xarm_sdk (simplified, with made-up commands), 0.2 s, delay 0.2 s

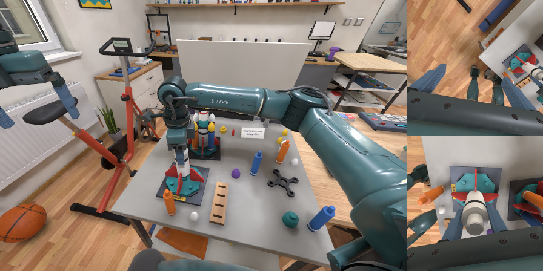R 463 -64 145, 0 -1 -100, 97 -26 0, 43. L 486 218 324, 0 0 -100, 0 -100 0, 110. Base. Camera 112 -26 495, 75 -24 -62, -30 -95 0
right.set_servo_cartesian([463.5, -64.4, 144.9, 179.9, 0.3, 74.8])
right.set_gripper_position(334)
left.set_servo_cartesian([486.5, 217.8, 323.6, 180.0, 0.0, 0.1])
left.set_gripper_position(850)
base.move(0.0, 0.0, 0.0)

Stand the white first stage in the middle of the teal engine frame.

right.set_servo_cartesian([463.6, -64.5, 135.4, 179.9, 0.3, 74.8])
right.set_gripper_position(257)
left.set_servo_cartesian([486.4, 217.7, 323.7, 180.0, 0.0, 0.1])
base.move(0.0, 0.1, 0.0)
